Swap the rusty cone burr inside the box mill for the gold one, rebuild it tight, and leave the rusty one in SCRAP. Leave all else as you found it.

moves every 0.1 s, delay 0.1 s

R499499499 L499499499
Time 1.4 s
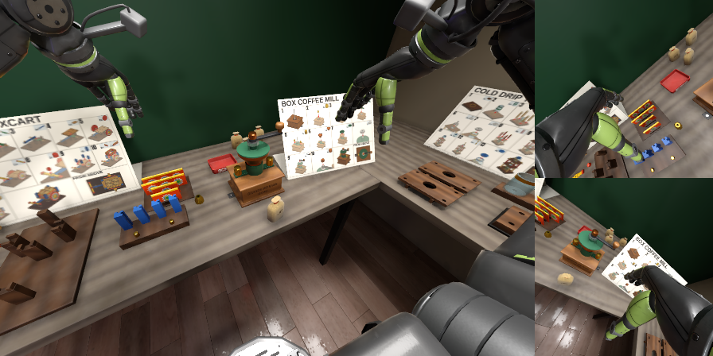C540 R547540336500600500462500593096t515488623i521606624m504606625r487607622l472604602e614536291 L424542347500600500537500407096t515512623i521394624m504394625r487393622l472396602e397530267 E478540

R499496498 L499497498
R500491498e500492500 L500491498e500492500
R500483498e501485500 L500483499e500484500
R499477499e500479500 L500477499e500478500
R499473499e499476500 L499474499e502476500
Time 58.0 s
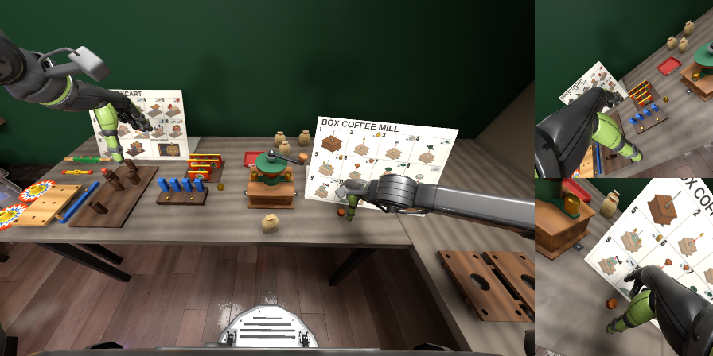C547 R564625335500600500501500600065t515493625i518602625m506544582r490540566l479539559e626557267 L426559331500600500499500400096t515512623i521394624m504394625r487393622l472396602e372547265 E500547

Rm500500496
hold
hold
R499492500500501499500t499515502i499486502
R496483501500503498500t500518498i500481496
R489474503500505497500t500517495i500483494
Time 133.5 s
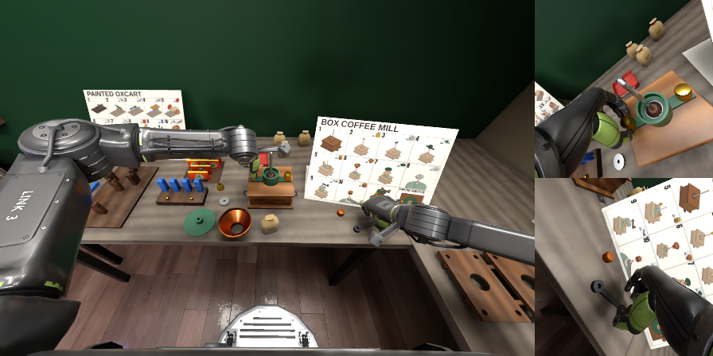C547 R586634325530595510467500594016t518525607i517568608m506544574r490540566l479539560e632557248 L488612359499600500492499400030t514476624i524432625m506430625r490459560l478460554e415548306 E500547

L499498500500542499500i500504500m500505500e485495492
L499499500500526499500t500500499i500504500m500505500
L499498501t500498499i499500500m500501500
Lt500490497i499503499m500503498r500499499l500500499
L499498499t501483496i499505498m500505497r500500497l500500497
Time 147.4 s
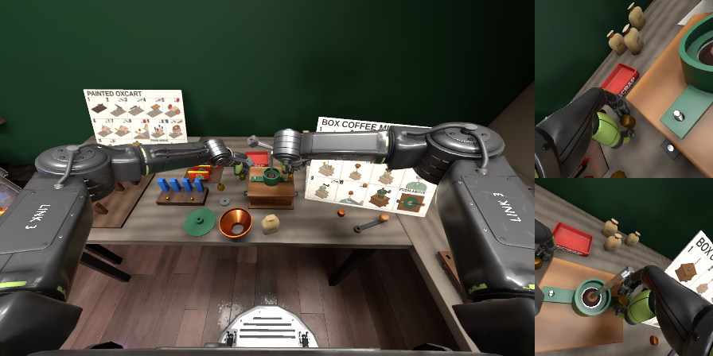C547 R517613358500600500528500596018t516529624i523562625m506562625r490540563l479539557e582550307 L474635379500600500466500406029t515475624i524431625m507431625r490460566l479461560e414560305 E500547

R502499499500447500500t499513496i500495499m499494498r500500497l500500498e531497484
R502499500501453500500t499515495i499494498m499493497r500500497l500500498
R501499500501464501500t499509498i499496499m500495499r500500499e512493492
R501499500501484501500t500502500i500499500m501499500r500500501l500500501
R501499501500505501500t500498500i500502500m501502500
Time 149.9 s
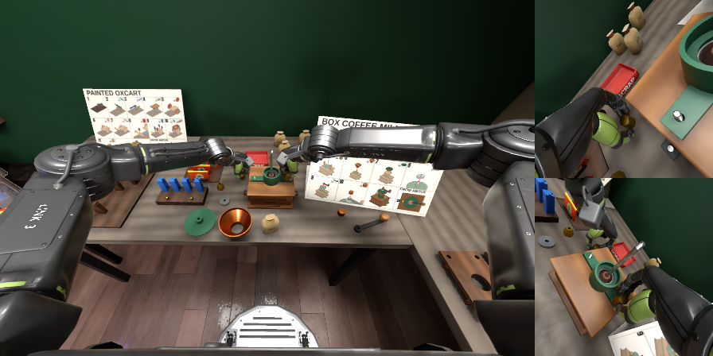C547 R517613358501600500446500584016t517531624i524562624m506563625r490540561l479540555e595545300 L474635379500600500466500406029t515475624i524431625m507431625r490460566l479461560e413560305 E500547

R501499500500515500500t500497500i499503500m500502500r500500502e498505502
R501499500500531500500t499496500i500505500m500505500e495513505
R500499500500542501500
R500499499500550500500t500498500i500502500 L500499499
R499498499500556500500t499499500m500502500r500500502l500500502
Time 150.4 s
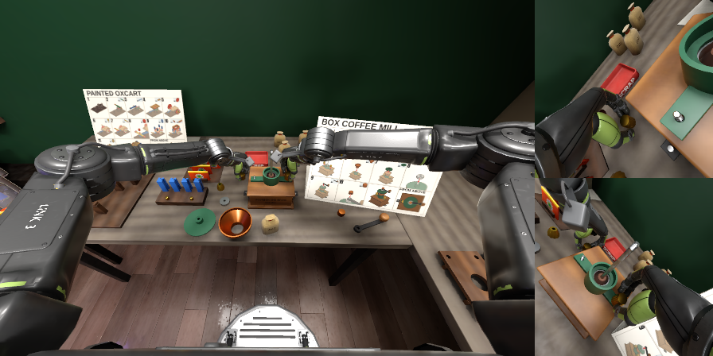C547 R518613358499600500476500597025t517527624i523567625m506567625r490540562l479540556e592546301 L474635379500600500466500406029t515475624i524431625m507431625r490460566l479461560e413560305 E500547

R498499499500559500500t498499500i500501500
R499499499500557499500t498505500i501497501m500495500r500500503l500499503
R499499499500550499500t498504500
R499499498500537499500t499500500i500496500m500495500
R500499498499516499500t501501500i500499500m500499500
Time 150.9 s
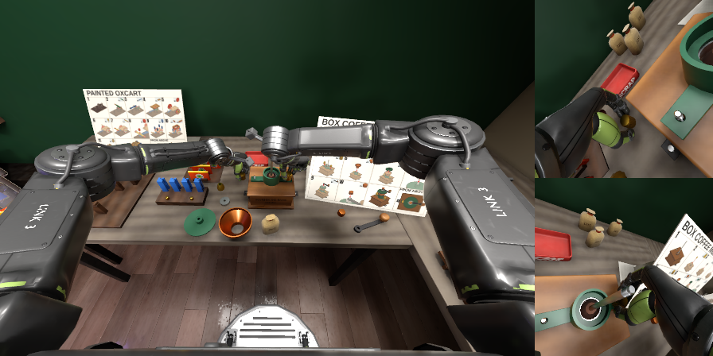C547 R517613358499600501570500571023t514527625i524566626m506564626r491540565l479539559e570549310 L474635379500600500466500406029t515475624i524431625m507431625r490460566l479461560e414560305 E500547

R501499499499493500500t501507499i499497499m500498499
R502499499500471500500t501513497i499495499m500495498r500500497l501500497
R502499499500455500500m500495498
R502499499500447500500r500500497
R502499499500443500500t500512497i500496499m500495498r500500497l501501497
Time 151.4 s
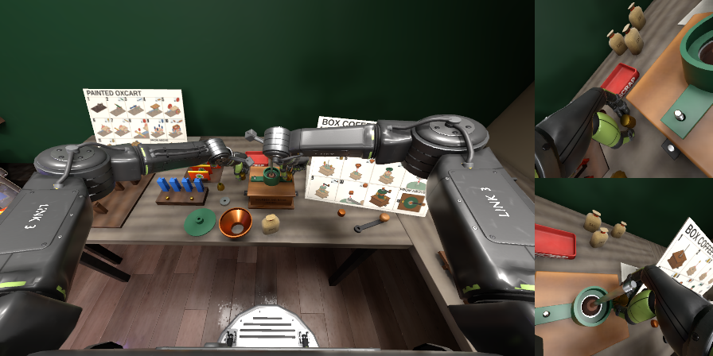C547 R517613358500600500551500586018t516530624i523562625m506563625r491540563l479539557e575547308 L474635379500600500466500406029t515475624i524431625m507431625r490460566l479461560e414560305 E500547

R502499499500443500500t500514496i500495498m500494497
R502499499500446500500t499516495i499494498m500493497r500500497e534497483
R502500499500452500500r500500497l500500498e521494488
R502499500501460501500t499515495l500500498e510490493
R502499500501476501500r499501498l500500498
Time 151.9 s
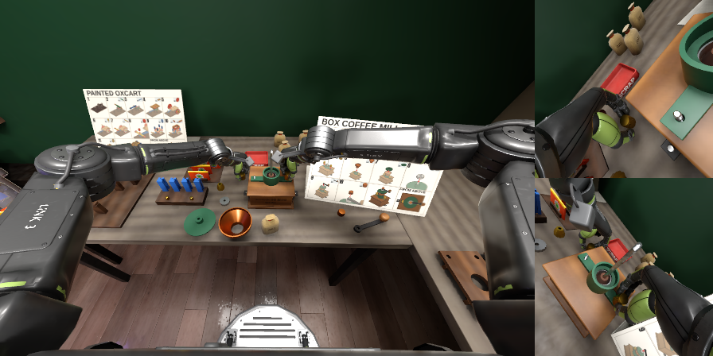C547 R517613358501600499455501589017t516531624i523562625m506563625r491540559l479540554e594545300 L474635379500600500466500406029t515475624i524431625m507431625r490460566l479461560e413560305 E500547

R502499501501491501500l500501498
R501499501
Rt498514496r500501499l500501499
R501499501500501500500t498511497i499495498m500495498
R501499500500505500500t499504499i500498499m500498499
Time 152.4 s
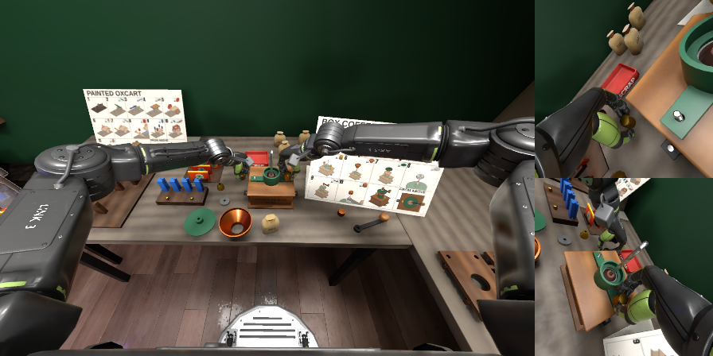C547 R517613358499600500437499577017t517530624i523562625m506563625r490541557l479541551e596544299 L474635379500600500466500406029t515475624i524431625m507431625r490460566l479461560e414560305 E500547

R501499499500511500500t500499500i500501500m500501500r500499501l500499500
R500499499500523500500t500497500i500503500m500503500e495508504
R500499500500537500500t500496500i500504500m500504500
R500499500500547500500
R499498500500554500500
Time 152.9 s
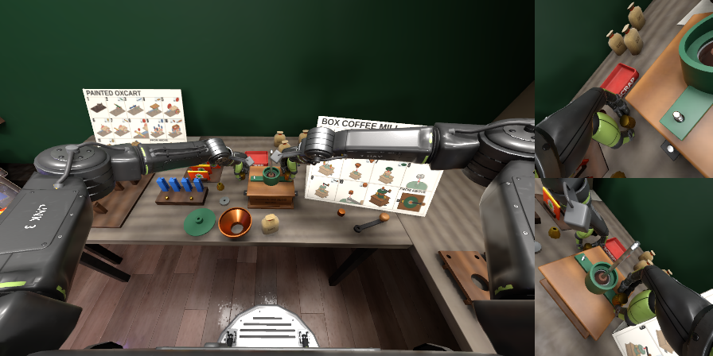C547 R517613358499600500475500597025t516527624i524566625m507567625r490540558l478540551e593545301 L474635379500600500466500406029t515475624i524431625m507431625r490460566l479461560e413560305 E500547

R499499499500558500500i500502500m500501500r500500502l501500503
R499498499500559499500t499502500i500499500m500498500r500500508l501499507
R499498499500553499500t499505500i500497500m500495500l500499508
R499499498500545499500
R500499498500527499500t500499500i500497500m500495500l500500502
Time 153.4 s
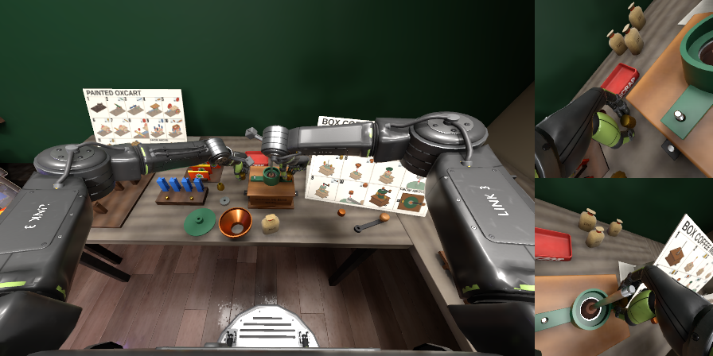C547 R517612358499600501570500572022t515528624i524565625m507565625r490540565l479539559e572547309 L474635379500600500466500406029t515475624i524431625m507431625r490460566l479461560e414559305 E500547

R500500498499505500500i500497501
R501500499499481500500i500497501m499500500
R501499499500462500500t500502500i500501500m500498499
R501499498500450500500t501509498i499498498m500496498r500501499l500500499
R500499498500444500500t501516496i499495497m500493497r500500497l501500497
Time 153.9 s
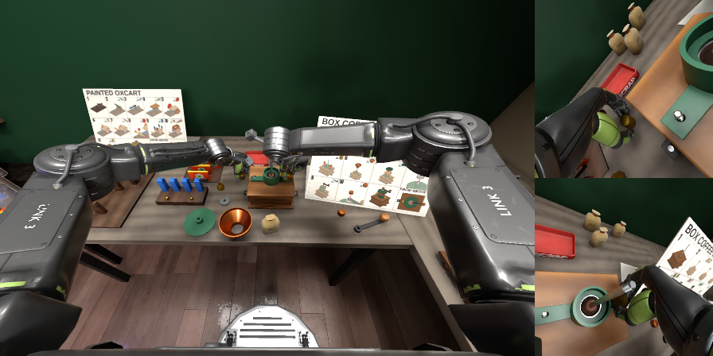C547 R517613358500600500551500586021t515527624i524563626m506563625r490540566l479539560e572546309 L474635379500600500466500406029t515475624i524431625m507431625r490460566l479461560e414559305 E500547

R500499498500443500500t501517495i499494498m499491497
R500499499500445500500r500500497l501501497
R500499499500450501500t500514496i499494499r500500497l501500497e527498486
R500499498500457501500t499514496m500491496
R500499499500470501500t499508498i500496499m500495498l500500499e509495494
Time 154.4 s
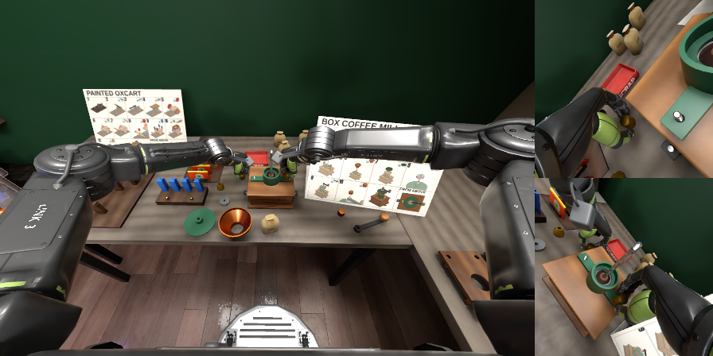C547 R517613358500600500455500589016t517531624i523562625m505562625r491540561l480539555e593545301 L474635379500600500466500406029t515475624i524431625m507431625r490460566l479461560e413560305 E500547

R500499499500489501500t500501500i500499500m500499500r500500501l500500501
R500499499500509500500t500498500i500502500m500502500e497501502
R500499499499527500500t500497500i500504500m500504500r500500502e495514505
R500499499499540500500t500497500l500500501
R500499500500550500500t500498500
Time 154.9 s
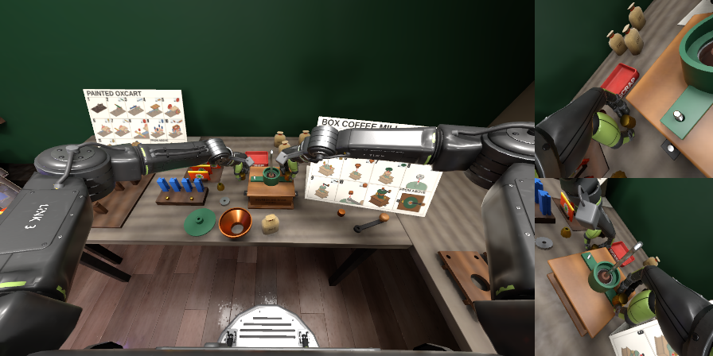C547 R517613358500600499463501593022t516528624i524565625m506565625r491540562l479539556e595546300 L474635379500600500466500406029t515475624i524431625m507431625r490460566l479461560e413560305 E500547

R499499500501556500500i500501500
R499499500501559500500t500499500m500503500r500500501l500500501
R499498500500558499500t499504500i500496500m501495500r499500504l500500503
R500498499500552499500i500496500m501495500
R500499498500541499500t499499500i500496500
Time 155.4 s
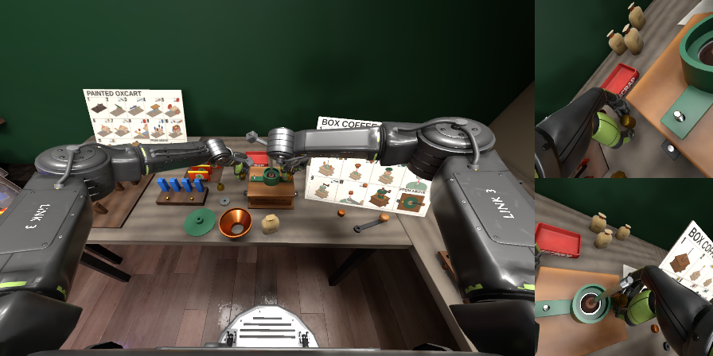C547 R517613358499600500561501579022t516528624i524565625m506565626r490540565l479539558e575549309 L474635379500600500466500406029t515475624i524431625m507431625r490460566l479461560e414560305 E500547

Rt500501500i500501500m500499500
R500499499500498500500t501507498i499498499m500497498r500501499l500500499
R501499499500475500500t501514497i499495499m499493497r500500497l500500497
R501499499500458500500t501512497i499496499m500494497l501500497
R502498499500448500500i500496499r500500497
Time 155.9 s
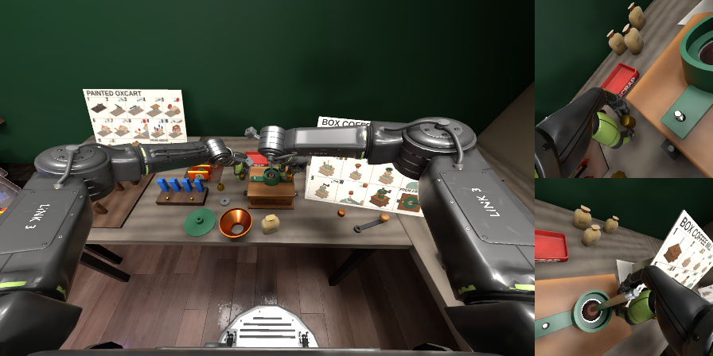C547 R517613358499600500555500584017t516530624i523562625m506562625r490540564l479539557e574548309 L474635379500600500466500406029t515475624i524431625m507431625r490460566l479461560e414560305 E500547

R502499499500443500500t499512497i500496499m500494498r500500497l501501498
R501499499500443500500t499514496i499495498m499493497l501501498
R501499498500445500500t499516495i499494498m499492497r500500497l500500498e535498483
R501499499500450500500t499515495l500500498
R501499499501457501500t499512496i499495498m500493497e513489491
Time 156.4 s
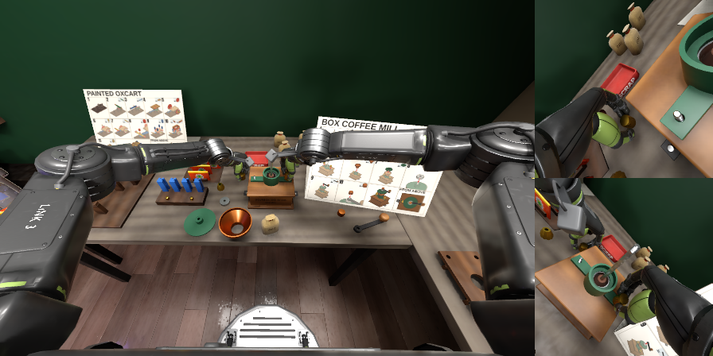C547 R517613358500600499465501594016t516531624i523562625m506563625r490540560l479540554e592547302 L474635379500600500466500406029t515475624i524431625m507431625r490460566l479461560e413560305 E500547

R501499500501476501500t500505499i500498500m500497499l501500500
R501499500500498501500t500499500i500501500m500501500r500500501l501500501
R501499499500519500500t500497500i500503500m500503500e497507503
R500499499500534500500t500496500i500504500m500504500r500500501l500500501e491512507
R500499500500545500500
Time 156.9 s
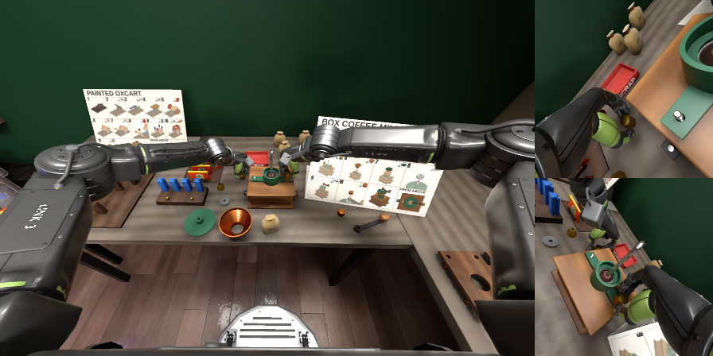C547 R517613358500600500456500590021t516529624i524564625m506565625r490540561l479540554e595545300 L474635379500600500466500406029t515475624i524431625m507431625r490460566l479461560e413560305 E500547

R500499500500553500500
R499498500501558500500t500499500m500502500r500500501l500500501
R499498500501559500500t499499500i500501500r500500502l500500502
R499498499500555499500t498504500i500497500m500495500r500500505l500499505
R499499498499547499500m500495500
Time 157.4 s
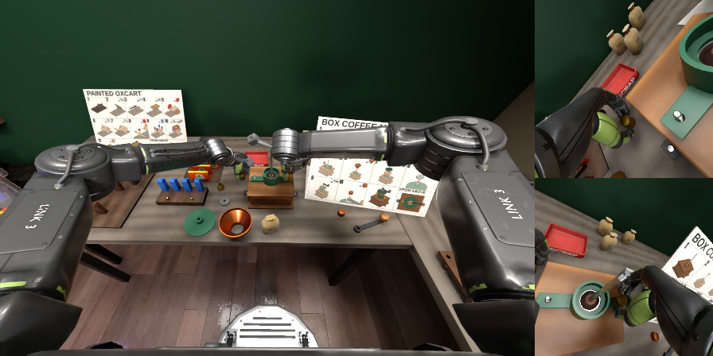C547 R517613358499600501553500585027t516526624i524567625m506568625r490540562l478540556e578548308 L474635379500600500466500406029t515475624i524431625m507431625r490460566l479461560e414560305 E500547

R499500498499531500500t499501500m500495500
R500499498500509500500t501498500i500497500m500496500
R501499498500486499500t501500500i500499501m501500500
R501499499500466500500t501507499i500499500m500497499r500501499l501500499
R501499499500452500500t501513497i499497498m500495497r500500497l501500497
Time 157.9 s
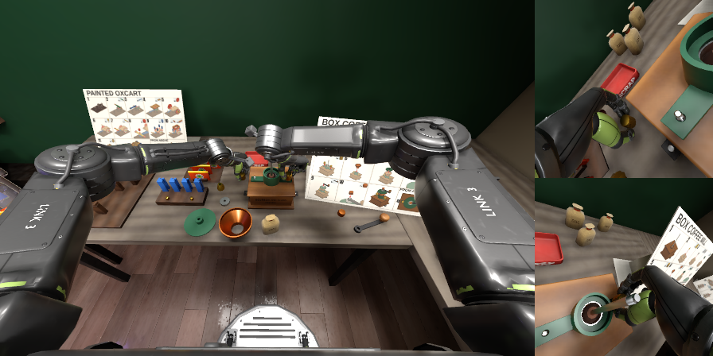C547 R517613358500600500569500573021t515527624i524563626m506563626r490540566l478539560e568549310 L474635379500600500466500406029t515475624i524431625m507431625r490460566l479461560e414560305 E500547

R501499498500445500500i499496498
R501499499500443500500t500511497i499496499m500495498r500500497l501500497
R501499499500444500500t499512497i499495499m500494498r500500497l501501497
R501499499500448500500t499514496i499493498m500493497r500500497e528494485
R500499499500456501500r500500497l500500498
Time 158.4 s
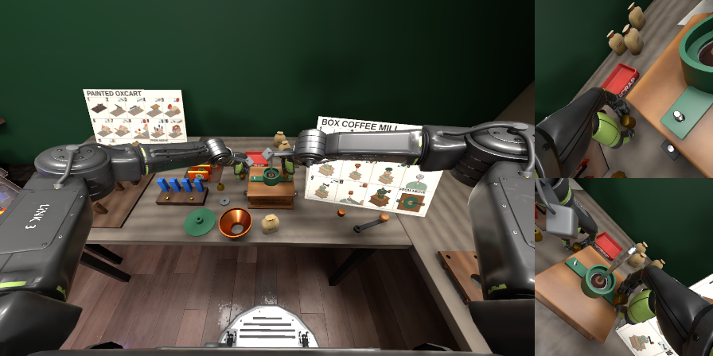C547 R517613358500600500474500597017t517531624i523563625m506563625r490540561l479540555e590547303 L474635379500600500466500406029t515475624i524431625m507431625r490460566l479461560e413560305 E500547

R500499499500465501500r500500497l500500498e509494494
R500499500500480501500l500500498
hold
Rt499511497i499495499m500494498r500501498l500501499
Rt498509497i499496499m500495498l500501499
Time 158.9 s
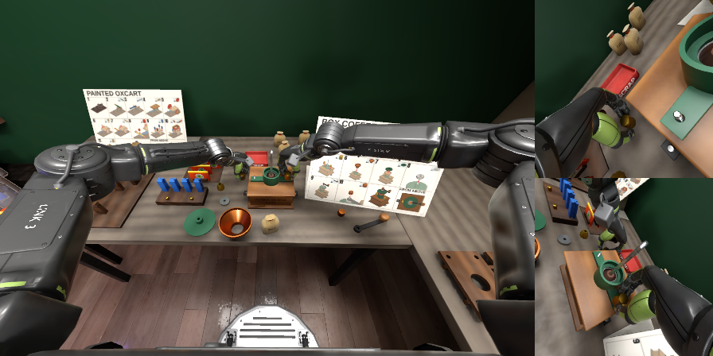C547 R517613358500600500437500578017t516531624i524563625m506562625r491540557l479540552e595544299 L474635379500600500466500406029t515475624i524431625m507431625r490460566l479461560e413560305 E500547

Rt498508497
Rr499501499l500501499
R500498499500502500500t499504499i500498499m500498499r500501500
R500498499500507500500t500501500i500501500m500501500r500500501l500500501
R500499498500518500500t500498500i500503500m500503500r500499501l500499501e498507502
R500498498500532499500t500497500i500504500m500504500e493515506
R500499499500543500500i500503500
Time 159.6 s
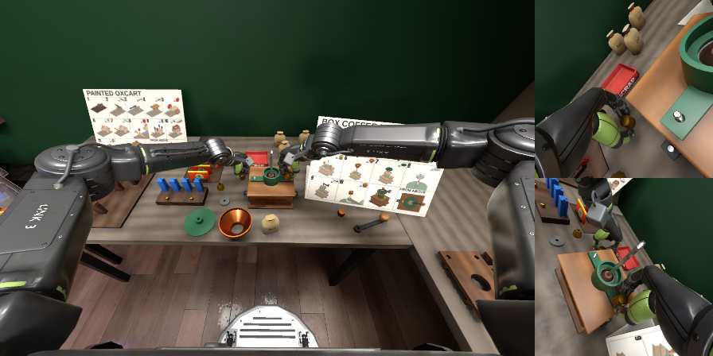C547 R517613358499600500448500585020t515529624i524564625m506564625r490541557l478541552e595545300 L474635379500600500466500406029t515475624i524431625m507431625r490460566l479461560e413560305 E500547

R499498500501551500500m500502500
R499499500501557500500t500498500i500501500m500502500r500500503l500500503
R499499499500559499500i500501500r500499504
R499499499500556499500t499504501i500497501m500496501r500500508l501499507
R499499498500549499500t500504501m500496501
